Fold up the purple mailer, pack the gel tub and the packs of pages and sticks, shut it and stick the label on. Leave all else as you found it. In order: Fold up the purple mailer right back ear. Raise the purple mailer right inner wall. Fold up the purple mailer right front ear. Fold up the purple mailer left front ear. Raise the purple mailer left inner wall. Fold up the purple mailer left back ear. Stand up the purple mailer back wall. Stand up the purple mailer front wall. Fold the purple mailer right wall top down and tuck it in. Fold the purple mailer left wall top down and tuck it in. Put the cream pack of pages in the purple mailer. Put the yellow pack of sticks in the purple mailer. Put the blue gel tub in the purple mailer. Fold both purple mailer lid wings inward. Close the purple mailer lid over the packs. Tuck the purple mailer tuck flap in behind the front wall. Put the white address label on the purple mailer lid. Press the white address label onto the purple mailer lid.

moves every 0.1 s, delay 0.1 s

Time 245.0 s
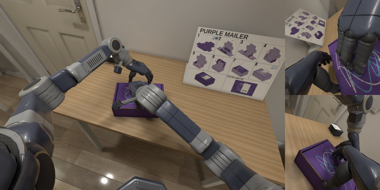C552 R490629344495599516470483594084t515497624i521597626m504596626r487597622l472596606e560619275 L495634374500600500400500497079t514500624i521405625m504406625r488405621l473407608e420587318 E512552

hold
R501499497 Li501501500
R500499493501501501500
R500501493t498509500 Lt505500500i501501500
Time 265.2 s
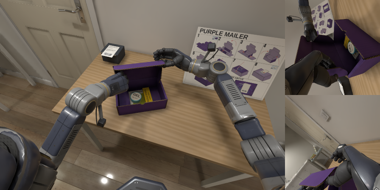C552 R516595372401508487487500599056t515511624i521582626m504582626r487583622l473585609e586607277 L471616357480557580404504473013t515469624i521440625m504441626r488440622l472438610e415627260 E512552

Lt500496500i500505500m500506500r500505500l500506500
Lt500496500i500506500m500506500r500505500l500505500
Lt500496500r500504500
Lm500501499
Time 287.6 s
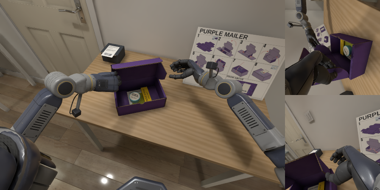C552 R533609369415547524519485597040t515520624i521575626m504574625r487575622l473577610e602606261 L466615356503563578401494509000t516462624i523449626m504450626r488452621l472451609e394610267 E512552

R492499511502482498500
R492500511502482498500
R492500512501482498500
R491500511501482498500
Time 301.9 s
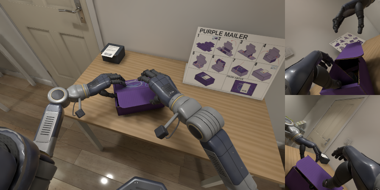C552 R502600333462574556459433562080t515500624i521595626m504594625r487595622l473595607e575629246 L472622353562571533439570464062t516491626i521414626m504413625r487418622l472415610e414626257 E512552

Lt499528493r500490499
Lt500530492r500496499l500497499
Lt501528492
Ll499498499
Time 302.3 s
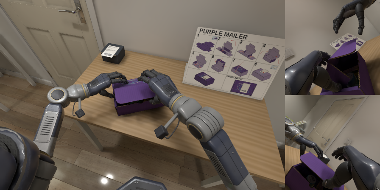C552 R502600333462574556459433562080t515500624i521595626m504594625r487595622l473595607e575629246 L472621353562571534439571464077t513498625i521406626m504406625r487405622l473406608e413626257 E512552

Lt502514497i500503500m500502500r500506500l500504502
Lt502509498
L500507500t502509498m500502500
L501504500t501511498i500503500m500502500r500502500
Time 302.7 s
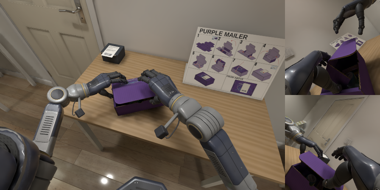C552 R502600334462574556459433562080t515500624i521595626m504594625r487595622l473595607e575629246 L472621353562571533439570464075t515497625i521407625m504407625r487410622l473409609e413626257 E512552

L501501500t500505501i500511500m500510500r500508500l500507501
L501499500t500504501m500510500r500510500l500509500
L501498500l500507500
L501497499t500504500i500503500l499503500
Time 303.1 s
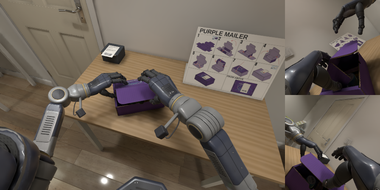C552 R502600333462574556459433562080t515500624i521595626m504594625r487595622l473595607e575629246 L473621353562571533439570463065t515496626i521414625m504416625r487418622l473416610e413626257 E512552

L500496499t500504499r500502500
L498495499t500504499l500501500
L497495498t500504499i500491500m500488500r500487500l500495500
L497496498t500503499i500490500r500483500l500485497e495497500
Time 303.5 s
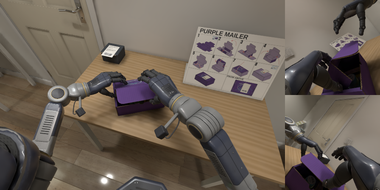C552 R502600333462574556459433562080t515500624i521595626m504594625r487595622l473595607e575629246 L473620353562571533439570463068t515500626i521417625m504418625r487422622l472419609e413626257 E512552

L498498498t500499499i500491500l500489498
Lm500497500
hold
hold
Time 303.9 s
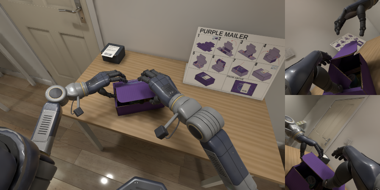C552 R502600333462574556459433562080t515500624i521595626m504594625r487595622l473595607e575629246 L472619353562571533439570463079t515500624i521406626m504406625r487405622l472407607e412625257 E512552

hold
R501499499
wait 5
R501499498
hold
R501500498
hold
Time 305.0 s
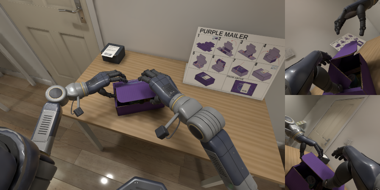C552 R503600333462574556459433562080t515500624i521595626m504594625r487595622l473595607e575629246 L472619353562571533439570463079t515500624i521406626m504406625r487405622l472407607e412625257 E512552

hold
L500501500
L500503500499499501500
L500503499
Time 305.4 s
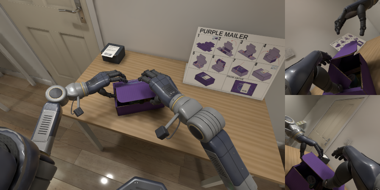C552 R503600333462574556459433562080t515500624i521595626m504594625r487595622l473595607e575629246 L472619353562571533439570463079t515500624i521406626m504406625r487405622l472407607e412625257 E512552

L501503499499499501500
L501503499
L501503499499499500500
Lt500501500
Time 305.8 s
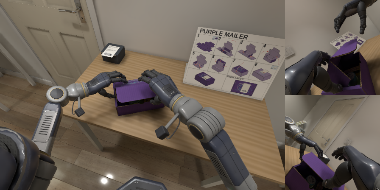C552 R503600333462574556459433562080t515500624i521595626m504594625r487595622l473595607e575629246 L472621353560573533438569461078t515500625i521406626m504406625r487405622l472407607e412625257 E512552

L501502499500499500500t500503500
hold
hold
R498506508 L502503500500502502500t500505499
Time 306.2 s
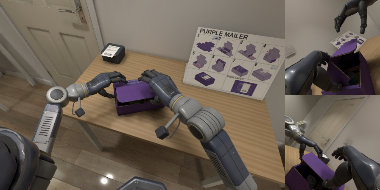C552 R503600333462574556459433562080t515500624i521595626m504594625r487595622l473595607e575629246 L471621353560573533439568460077t515498625i521406626m504406625r487405622l472407607e412625256 E512552

R496512516 L503503500500503503500
R496514515 L503504499500503503500t500506499
R498514510500501500500 L503504499500503503500
R498515507 Lt499507499
